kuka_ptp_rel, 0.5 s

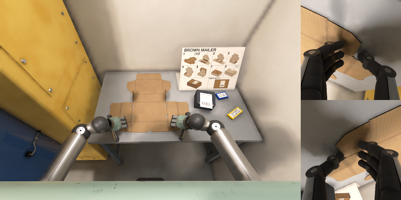R joints -2 21 -15 101 -43 -58 -10, 495 -168 876, 40 19 -90, 20 94 28, 29, tips 0 -24 145, 23 22 146, 0 22 146, -23 22 146. L joints -5 22 -13 103 -41 -56 -10, 487 184 875, 42 -18 -89, -23 93 -30, 27, tips 0 23 144, 23 -22 146, 0 -22 146, -23 -22 146. Torso joints 927. Base. Head 0 54. Camera 125 0 1644, 58 0 -81, 0 -100 0

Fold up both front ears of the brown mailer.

R: PTP_REL {A1 0.28, A2 -0.48, A3 -2.06, A4 -0.06, A5 2.72, A6 -1.06, A7 -0.51}
R: GRIP(29.6)
L: PTP_REL {A1 0.25, A2 -0.62, A3 -1.51, A4 0.62, A5 1.15, A6 -1.31, A7 -0.17}
L: GRIP(30.3)
L: SET_thumb({thumb_x 0.0, thumb_y 1.3, thumb_z 0.9})
